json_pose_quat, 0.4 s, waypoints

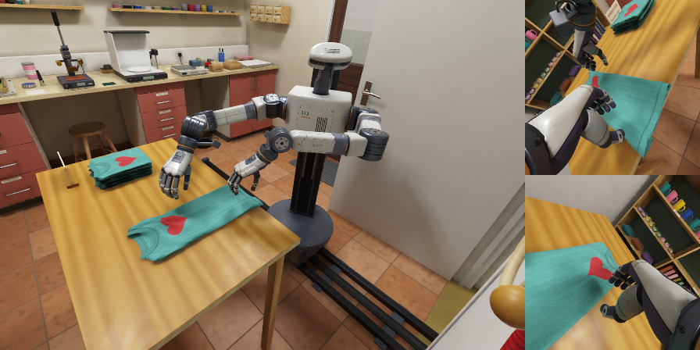R 692 -361 83, 10 -6 -99, 99 -1 10, 46, tips 15 17 124, 21 77 125, 4 77 125, -12 78 122, -28 80 109. L 594 -161 86, 5 -2 -100, -46 89 -4, 46, tips 15 -16 124, 21 -78 125, 4 -77 125, -13 -78 122, -27 -80 110. Base. Camera 1275 104 625, -80 -24 -55, -31 95 5
{"right": {"position": [0.692, -0.361, 0.083], "rotation": [0.056, 0.710, 0.702, 0.017], "gripper": 0.046, "thumb": [0.015, 0.017, 0.124], "index": [0.021, 0.077, 0.125], "middle": [0.004, 0.077, 0.125], "ring": [-0.012, 0.078, 0.122], "little": [-0.028, 0.080, 0.109]}, "left": {"position": [0.594, -0.161, 0.086], "rotation": [0.023, -0.236, 0.971, -0.014], "gripper": 0.046, "thumb": [0.015, -0.016, 0.124], "index": [0.021, -0.078, 0.125], "middle": [0.004, -0.077, 0.125], "ring": [-0.013, -0.078, 0.122], "little": [-0.027, -0.080, 0.110]}, "base": [0.000, 0.000, 0.000]}

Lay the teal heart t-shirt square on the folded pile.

{"right": {"position": [0.665, -0.343, 0.084], "rotation": [-0.009, 0.764, 0.644, 0.026], "thumb": [0.015, 0.016, 0.124]}, "left": {"position": [0.615, -0.136, 0.088], "rotation": [-0.023, -0.342, 0.939, -0.017], "gripper": 0.047}}
